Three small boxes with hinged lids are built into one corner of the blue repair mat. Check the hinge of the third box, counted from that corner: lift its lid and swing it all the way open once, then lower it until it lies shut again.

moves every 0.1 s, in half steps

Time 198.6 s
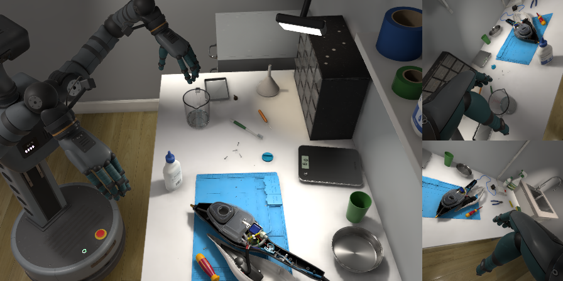C546 R436681395500600500582500443096t515488623i521606624m504606625r487607622l472604602e362671396 L468699510500600500418500557096t515512623i521394624m504394625r487393622l472396602e414689565

R496500500 L498498500t500499501i500497499m500496500r500497499l499498499
Lt503487501i501493497m500483495r498483493l497494496
Lt504477502i501493497m500482494r497483493l495495497
Lt505461502m501483493r497484492l495496497
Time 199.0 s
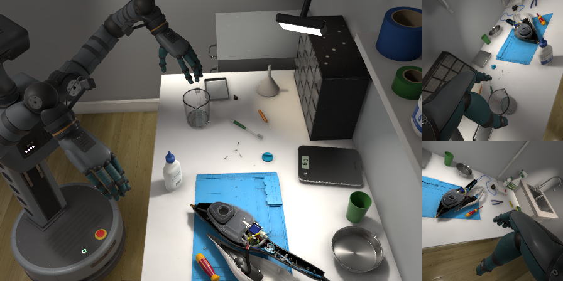C546 R436681395500600500582500443096t515488623i521606624m504606625r487607622l472604602e362671396 L468699510500600500418500557096t518495625i522390622m504377621r485377615l468391600e414689565

Lt504462498m501483492r497485490l496496496
Lt504461492m500485492r498485489l498495496
Lt504463486m500488492r499486488
Lt504472487m500491494r499490490l499495496
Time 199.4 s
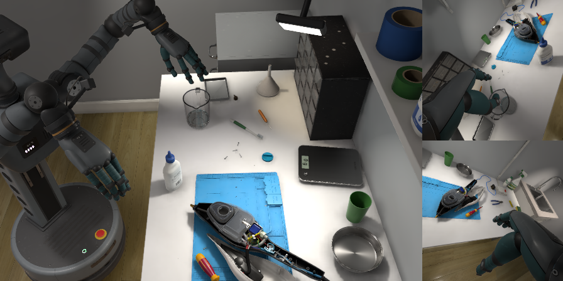C546 R436681395500600500582500443096t515488623i521606624m504606625r487607622l472604602e362671396 L468699510500600500418500557057t523446616i522389622m504359611r483359602l466388597e414689565

Lm500494496l498495496
Lt501493496m500495497l498496496
Lm500496497l498496496
Lm500496497l498495496
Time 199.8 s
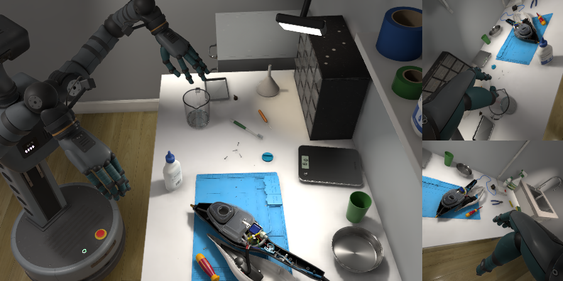C546 R436681395500600500582500443096t515488623i521606624m504606625r487607622l472604602e362671396 L468699510500600500418500557049t525435610i522389622m504352606r482355597l464383593e414689565

Lt497499500m500496497l499495495
Lt497499500m500497498l499496495
Lt497500500m500497497l499496495
L496500498t498502502m500497498l498496495
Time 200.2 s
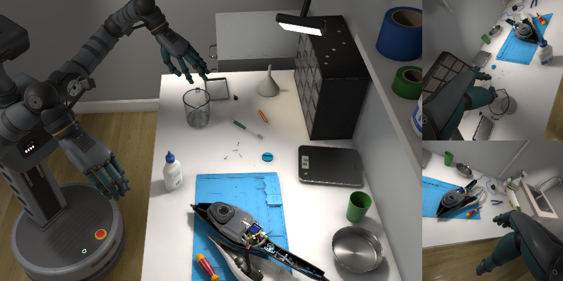C546 R436681395500600500582500443096t515488623i521606624m504606625r487607622l472604602e362671396 L468699510500600500418500557051t522435610i522389622m504348603r482355597l463380589e414689565

L494498499t499503502
L494498501t499503503l499496495
Lt499504503l499497496
Lt499503503m500499499
Lt499503503m500499498
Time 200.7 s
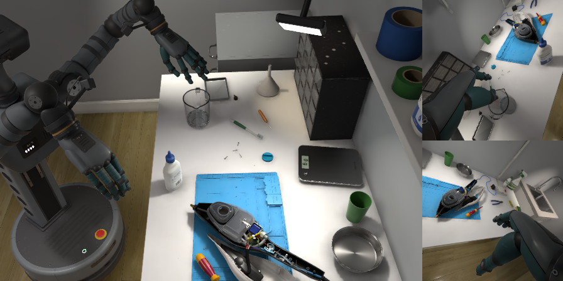C546 R436681395500600500582500443096t515488623i521606624m504606625r487607622l472604602e362671396 L467699510500600500418500557057t520439615i522388622m504346602r482355597l461376584e414689565

Lt499503503i501492496m500503504
Li502493497m499509510
Li502493496
Li502493496m500506506
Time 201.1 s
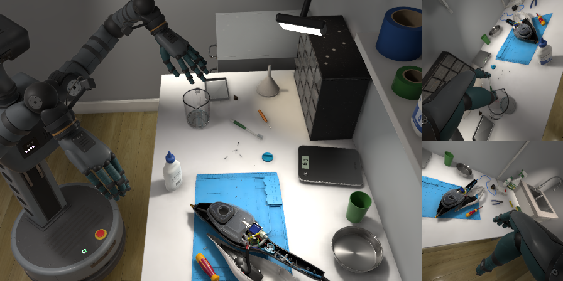C546 R436681395500600500582500443096t515488623i521606624m504606625r487607622l472604602e362671396 L467699510500600500418500557060t519442617i524382619m504353610r482355597l461376584e414689565

Lt500499499i501493495
Lt501498498i501492494
Lt501498498i501494495m500502501
Lt501497497
Li501494495m500503502
Lt500498498i501494495m500505503
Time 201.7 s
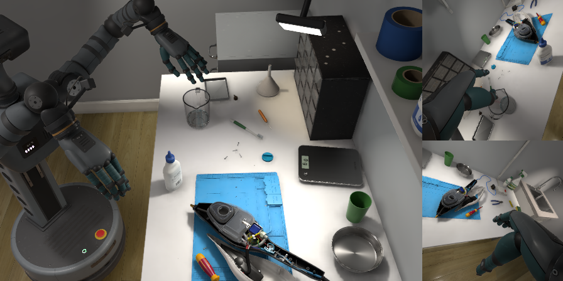C546 R436681395500600500582500443096t515488623i521606624m504606625r487607622l472604602e362671396 L467699510500600500418500557058t521438614i525374613m504358613r482355597l461376584e414689565

Li500494495m500506503
Li500494495m500505503
Lt500500501i500494495m500506503
L498500498500500498500t501501501i501494495m500506503
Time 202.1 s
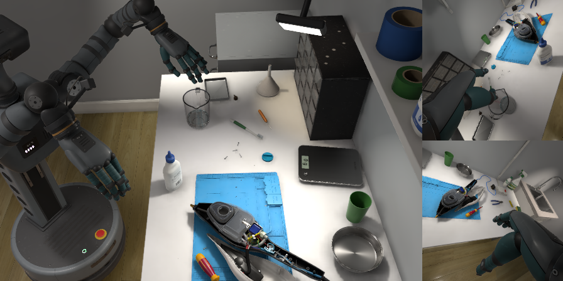C546 R436681395500600500582500443096t515488623i521606624m504606625r487607622l472604602e362671396 L467699510500600500418500557055t520438614i525369610m504367618r482355597l461376584e414689565

L502504498493498493500t500502502i501494495m500505502
L506510495487496485500t499503503i501494495m500504501
L507520493482496480500t498503502i501494494l500499499
L507530487478494476500t498502501i500495494
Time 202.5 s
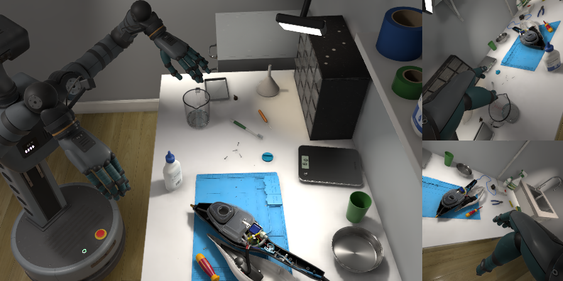C546 R436681395500600500582500443096t515488623i521606624m504606625r487607622l472604602e362671396 L470702508513599489417516554058t519441616i526363605m504372620r482355597l461375584e416701567

L510536479474490476500t499501501i500495494
R498500498 L517536466474488478500t501499500i500495494
L529538449476486482500i501495494
L538538434481486488500t501499499i501495494
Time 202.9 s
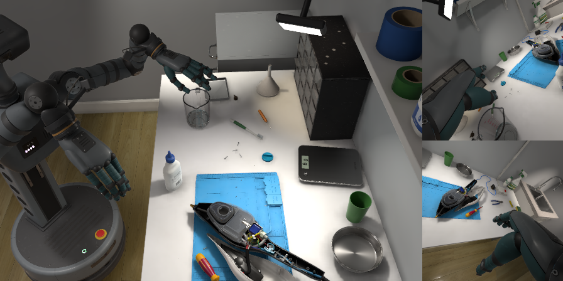C546 R436681395500600500582500443096t515488623i521606624m504606625r487607622l472604602e362671396 L476710499529592473417538540059t520440616i526361602m504372620r482355597l461375583e422726560

L538532436485488493500t501499499i501495494
L535524443490492499500t501499499i501495494e501464512
L533522449492492501500t501498498i501495494e510462501
L534522453494492503500i500495494e529502467
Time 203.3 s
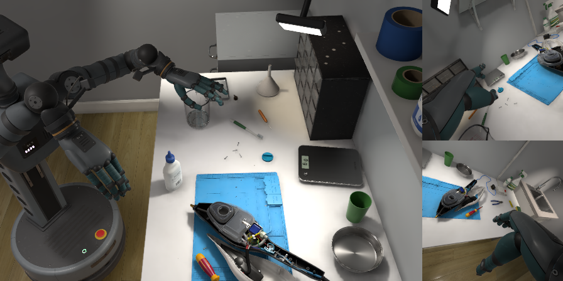C546 R436681395500600500582500443096t515488623i521606624m504606625r487607622l472604602e362671396 L485716486532589469415542531059t521439615i527357598m504372620r482355597l461375583e424721560

L535520449494494503500e541534442
L539522444494494505500i500499498
L544528436495494507500
L552532427495494509500t500501501i500502502
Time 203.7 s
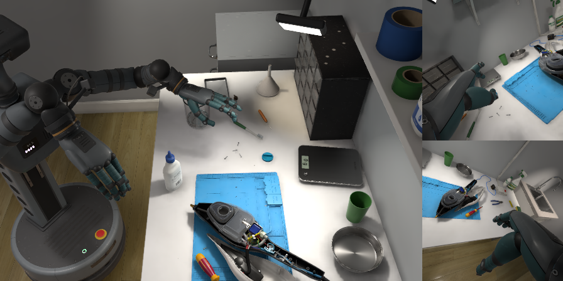C546 R436681395500600500582500443096t515488623i521606624m504606625r487607622l472604602e362671396 L495722472529590466411538526060t521438614i527355595m504372620r482355597l461375583e433728545

L555536425497494510500
L558538428497494512500t499502502
L558542432495496512500t498502502
L560548436495496512500
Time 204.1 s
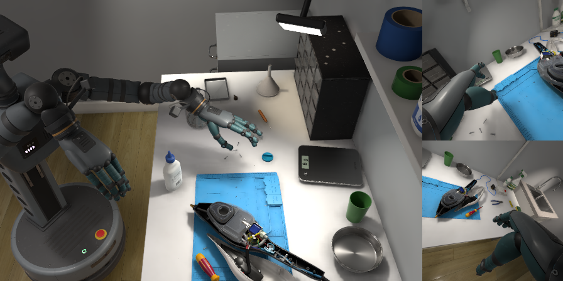C546 R436681395500600500582500443096t515488623i521606624m504606625r487607622l472604602e362671396 L508731456521591465407530522061t520440616i527356596m504372620r482355597l461375583e440731526

L561552440495496512500t500501501
L561554446495496514500
L558554456495496512500
L549548465495496511500t500499499
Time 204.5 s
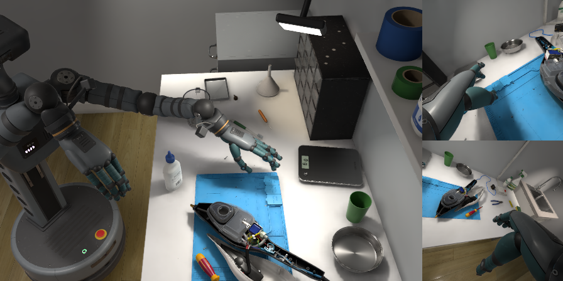C546 R437682395500600500582500443096t515488623i521606624m504606625r487607622l472604602e362671396 L521743445512592462404520519062t520441617i527356597m504372620r482355597l461375583e442728508

L536540479497498508500t500499498
L525530490499498506500t501498498
L512516499t501498498
Lt501497498
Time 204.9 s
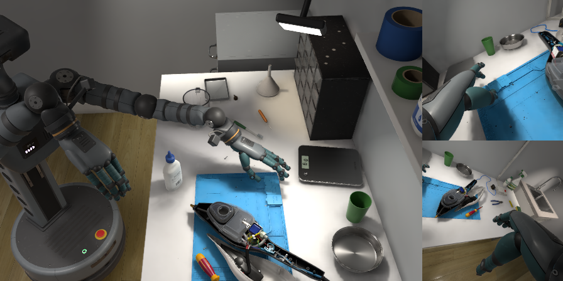C546 R436681395500600500582500443096t515488623i521606624m504606625r487607622l472604602e362671396 L526748442508592462403516518060t521439614i527356597m504372620r482355597l461375583e442723500

Lt499498499
hold
Lt500501500
Lt501502501
hold
Lt500502501
Lt499502501
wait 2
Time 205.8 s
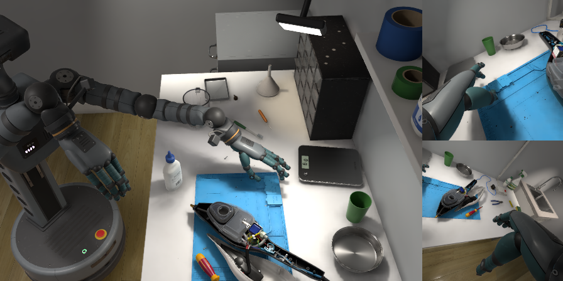C546 R436681395500600500582500443096t515488623i521606624m504606625r487607622l472604602e362671396 L526748443509592462403517518061t520440615i527356597m504372620r482355597l461375583e442723500

L497504494496492500500t500500501
L501512490494482501500t501500501
L501518488496480500500t500500501
L501522490496484500500t499501501
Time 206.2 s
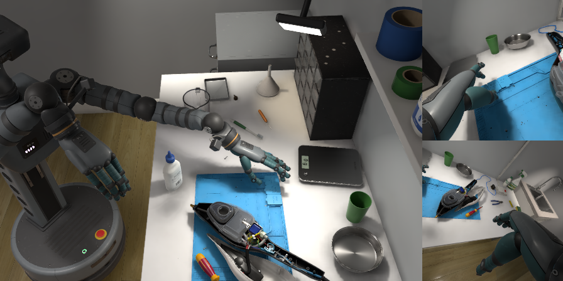C546 R436681395500600500582500443096t515488623i521606624m504606625r487607622l472604602e362671396 L527751441512591460402517507062t520441616i527356597m504372620r482355597l461375583e441725498

L499522494498490500500
L496520498
L496514500t501500499
L494508501
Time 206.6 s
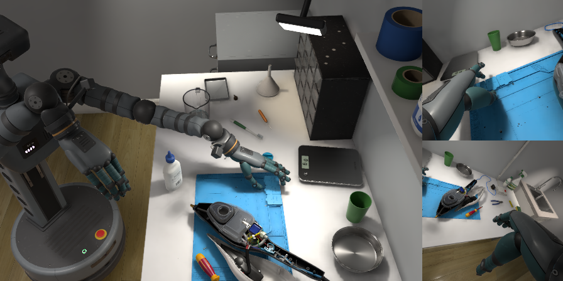C546 R436681395500600500582500443096t515488623i521606624m504606625r487607622l472604602e362671396 L528755440514590460401517503062t519441616i527356597m504372620r482355597l461375583e441726497

L490508503t499510504
L487504507500498500500t499513505
L481504512500496500500
L479506514502496502500t498513505
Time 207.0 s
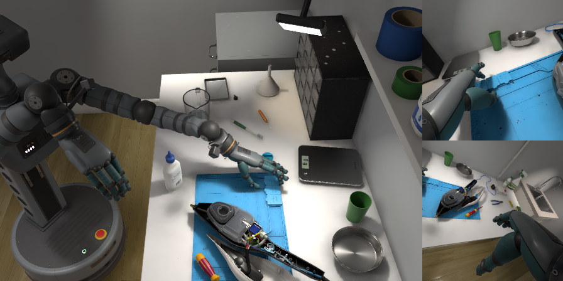C546 R436681395500600500582500443096t515488623i521606624m504606625r487607622l472604602e362671396 L526755441516590459402518501065t520444617i527356597m504372620r482355597l461375583e440730500

L477506516502494502500t498513504
L476508518500492502500t498514504
L476506518500494502500t499509503
L477506516502494502500t499505502
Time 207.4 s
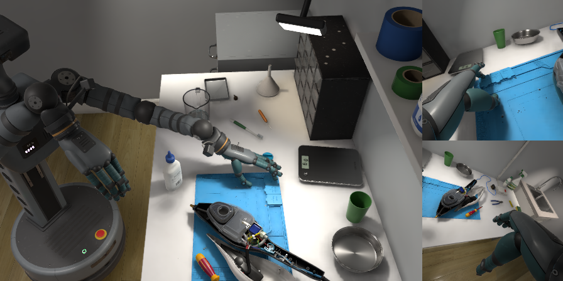C546 R436681395500600500582500443096t515488623i521606624m504606625r487607622l472604602e362671396 L522755444518590460402518497072t521451618i527356597m504372620r482355597l461375583e439735505

L483506514t499500500
L489506509t499498500
L497500506500498502500t499496499
L502494504502498502500t499495498
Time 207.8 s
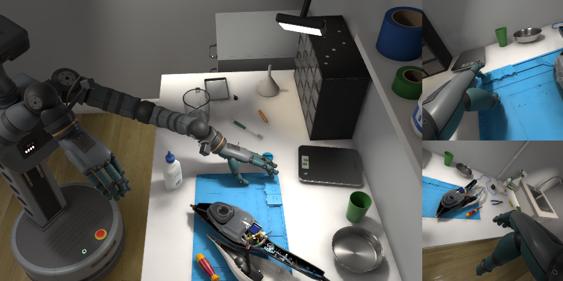C546 R436682395500600500582500443096t515488623i521606624m504606625r487607622l472604602e362671396 L520755445518590461402517495069t521448618i527356597m505371620r482355597l461375583e439736507

L504484496504504498500t499497499m498501501
L503478484506508495500t499495499
L501484472509510491500t499495499m499500500
L499494466511512489500t499496499m501500499
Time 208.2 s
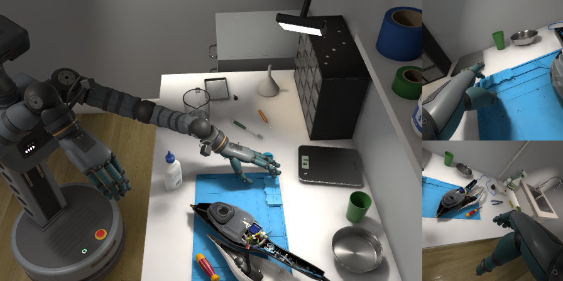C546 R436681395500600500582500443096t515488623i521606624m504606625r487607622l472604602e362671396 L521752442519591464402521500063t520442616i527356597m503372620r482355597l461375583e440733504

L499500466509512491500t499499500m501500500
L501500470507510493500t500499500
L500500478505506493500t501500500
L499498488
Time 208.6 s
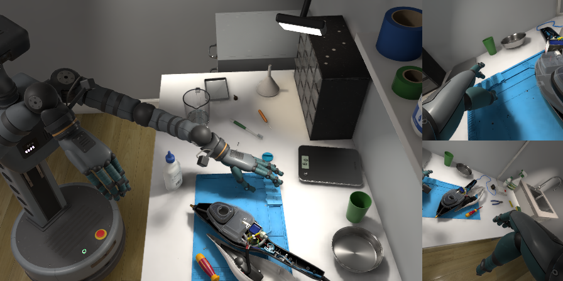C546 R436681395500600500582500443096t515488623i521606624m504606625r487607622l472604602e362671396 L522753436522592468404526509062t520441616i527356597m504372620r482355597l461375583e440731498

L497498494502502498500
Lt500499499
L498500500500500500500
hold
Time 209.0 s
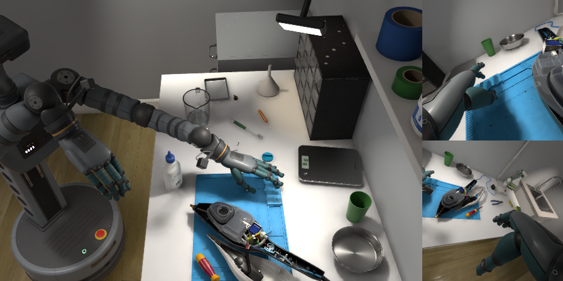C546 R436681395500600500582500443096t515488623i521606624m504606625r487607622l472604602e362671396 L522753435522592469404526510061t520440615i527356597m504372620r482355597l461375583e440730497

hold
Lt503485488r501506507
Lr503514513
Lt502487489
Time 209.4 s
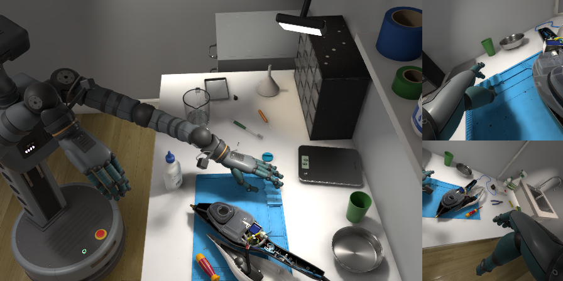C546 R436681395500600500582500443096t515488623i521606624m504606625r487607622l472604602e362671396 L522753435522592469404526510050t523429607i527356597m504372620r483361604l461375583e440730497

Lt501493492r501509507
Lt501495494r500504503
Lt500497496
Lt500499499
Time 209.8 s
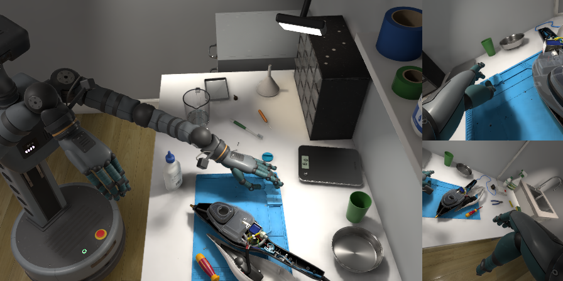C546 R436681395500600500582500443096t515488623i521606624m504606625r487607622l472604602e362671396 L522753435522592469404526510042t524421599i527356597m504372620r485371611l461375583e440730497

Lt500501501
Lt500502503
Lt499503504
Lt499503504
Lt499503504
L498498502t500503504
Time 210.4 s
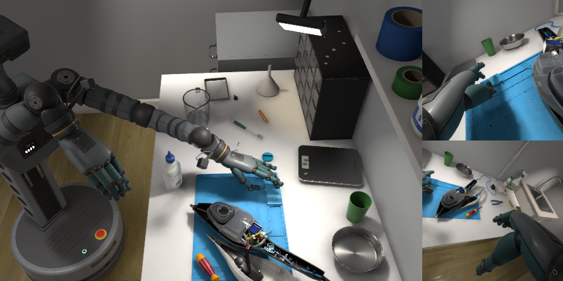C546 R436681395500600500582500443096t515488623i521606624m504606625r487607622l472604602e362671396 L522753435522592469404526510046t523425603i527356597m504372620r485371612l461375583e440730497

L504496504496498502500
L513496507493496507500t500502502
L519500510489496509500t499501501
L521506512489496507500t499500500
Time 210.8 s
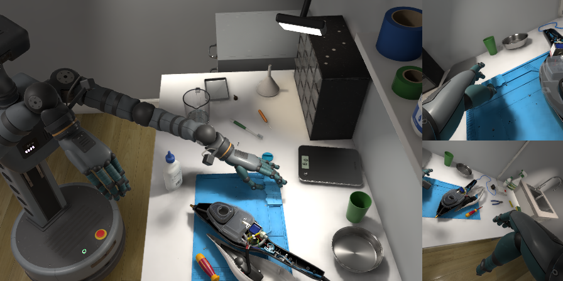C546 R436681395500600500582500443096t515488623i521606624m504606625r487607622l472604602e362671396 L525753436519592465403522506048t523427607i527356597m504372620r485371612l461375583e440728496

L517512510492496505500t499499499
L509518509494496505500
L501518506t500499499
L496516502t500499499
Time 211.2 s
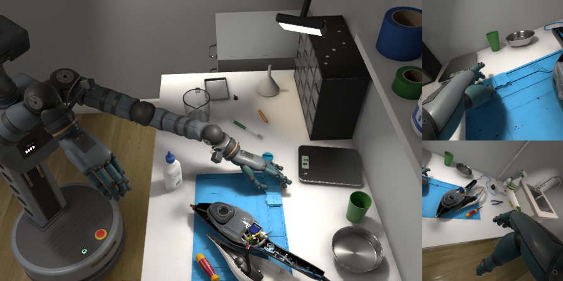C546 R436681395500600500582500443096t515488623i521606624m504606625r487607622l472604602e362671396 L528757438516591461402519503047t522426606i527356597m504372620r485371612l461375583e440726495

L494510501
L490506503t498508506
L488504505t498510507
L484504505t499510507
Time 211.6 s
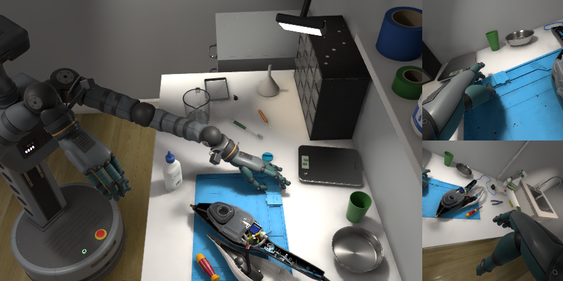C546 R436681395500600500582500443096t515488623i521606624m504606625r487607622l472604602e362671396 L528757438517590460402520503047t521426605i527356597m504372620r485371612l461375583e440728496

L483506508500498502500t500511507
L483508508t501511507
L484504505500496502500t501508505m500502500
L486502505t501500501m499505502r499505502
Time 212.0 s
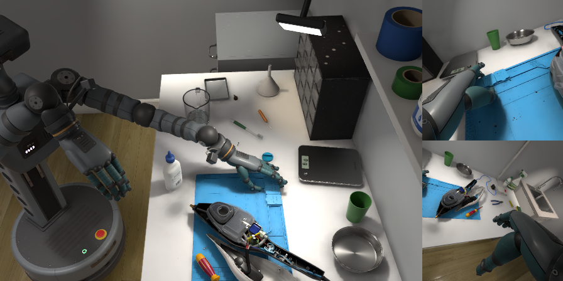C546 R437682395500600500582500443096t515488623i521606624m504606625r487607622l472604602e362671396 L525758439518590461402520502058t522435611i527356597m504368618r486368610l461375583e439732499

L488504503t500500501m499508503r499506503
Lt499501502m499511505r498508504e502496502
Lt499504503m499513506r497510506
Lt499506504m500515507r497511507
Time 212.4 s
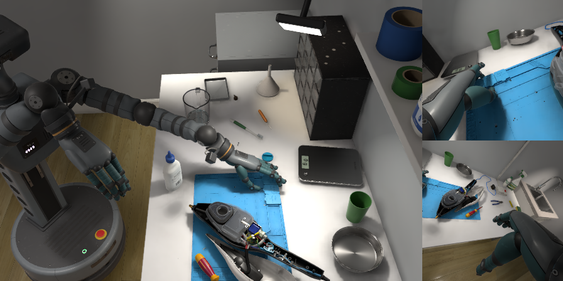C546 R436681395500600500582500443096t515488623i521606624m504606625r487607622l472604602e362671396 L525757439518590461402520501056t521435612i527356597m503371619r485371611l461375583e440731500

L492506501t498509505r498509507
L488508503501498506500
L484508503501496508500
L482508506501496510500
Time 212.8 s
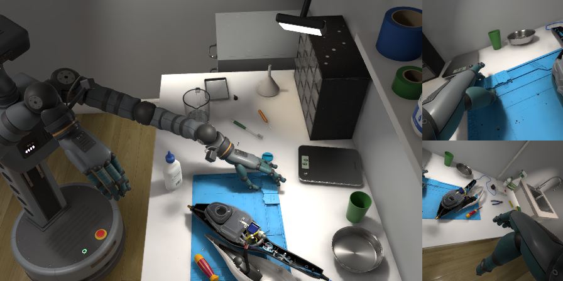C546 R436681395500600500582500443096t515488623i521606624m504606625r487607622l472604602e362671396 L524757440517590461402519500058t521439614i527356597m502375622r484374614l461375583e440731501

L478510506501496510500
L475510508501494506500
L475512510500494504500
L477512510501494506500
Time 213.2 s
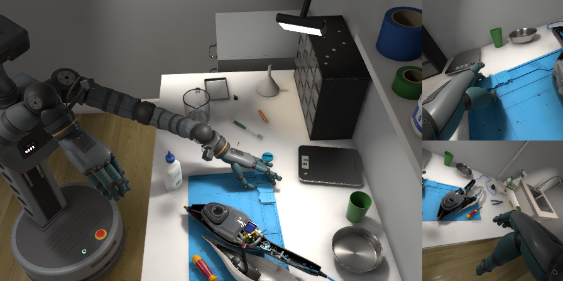C546 R436682395500600500582500443096t515488623i521606624m504606625r487607622l472604602e362671396 L521756441517590461402518498059t521440615i527356597m503376622r484375615l461375583e440734503

L479512510501494506500
L481512508
L485512507
L495508507
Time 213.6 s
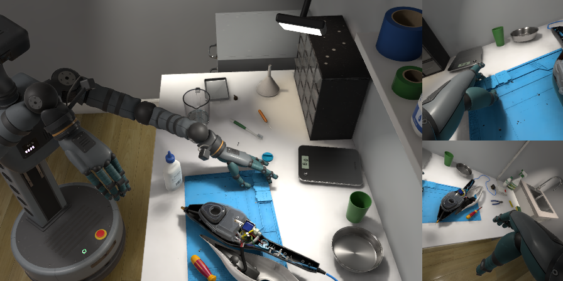C546 R436681395500600500582500443096t515488623i521606624m504606625r487607622l472604602e362671396 L519756442517590461402517496059t522441615i527356597m503376622r484375615l461375583e439736506

L502502504
L504490502504500504500m501493496r501494495l499501501
L504482498508502501500m501486493r502492494
L503476486512506497500t502496498m502483491r503491493l499501501
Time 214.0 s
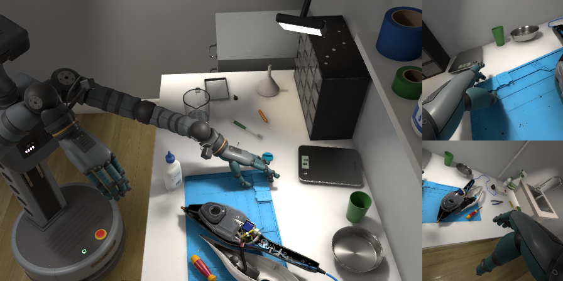C546 R436682395500600500582500443096t515488623i521606624m504606625r487607622l472604602e362671396 L520755442516592464401516497065t520444617i527356597m504371620r485372612l460376584e440733503

L500478474514510495500t504494497m500496498r501498498l500501501
L499488468516514495500m500505502r499501501
L500494478m499507504r499502502
L497496492504502498500m500505502
